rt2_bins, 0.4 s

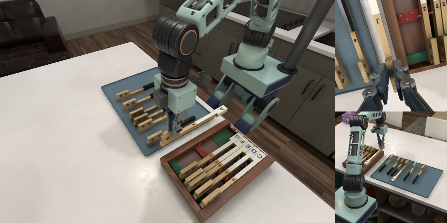R 588 186 143, 0 1 -100, -5 100 1, 11. Base. Camera 770 459 562, -35 -60 -72, -86 51 -1

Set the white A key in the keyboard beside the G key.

0 124 175 121 128 128 128 255 128 128 128
